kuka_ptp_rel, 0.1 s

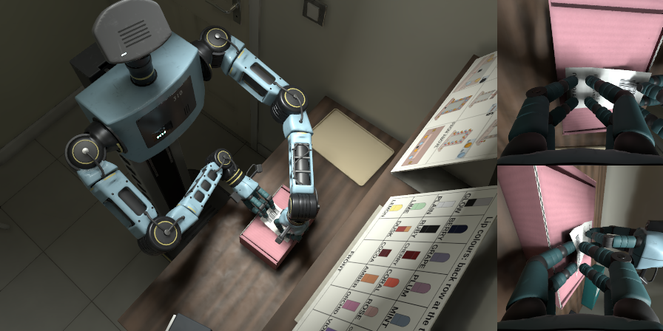R joints 63 9 -109 108 -1 -97 107, 441 46 944, 87 4 -50, 50 2 87, 3, tips 19 -13 131, 19 6 129, -19 6 128, -19 -12 131. L joints 72 11 -82 62 77 -89 52, 528 48 930, -10 0 -100, -99 -5 10, 9, tips 19 15 131, 19 -10 130, -19 -10 130, -19 14 131. Torso joints 773. Base. Camera 713 -340 2151, -31 34 -89, 76 65 -1

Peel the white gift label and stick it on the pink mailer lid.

R: PTP_REL {A1 -0.42, A2 -0.27, A3 -0.12, A4 0.66, A5 -0.33, A6 -1.06, A7 0.03}
R: GRIP(3.2)
R: SET_index({index_x 0.0, index_y 1.2, index_z 1.8})
L: PTP_REL {A1 0.00, A2 -0.03, A3 0.00, A4 -0.10, A5 0.01, A6 0.01, A7 -0.06}
L: GRIP(26.8)
